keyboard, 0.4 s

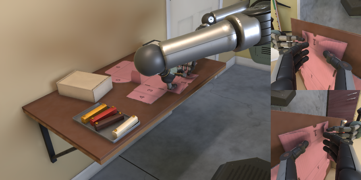R 226 644 1311, -44 65 -62, -37 -76 -53, 40, tips 0 -30 145, 23 28 146, 0 28 146, -23 28 146. L 156 646 1215, 45 65 61, -37 76 -54, 40, tips 0 30 145, 23 -28 147, 0 -28 147, -23 -28 147. Base. Camera 695, -4 49 87, 100 8 0

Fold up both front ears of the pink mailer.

R> a2 f10 s4 k1 j1 x1 thumb 0 0 -1 L> d3 f10 w3 i2 l1 thumb 0 1 0
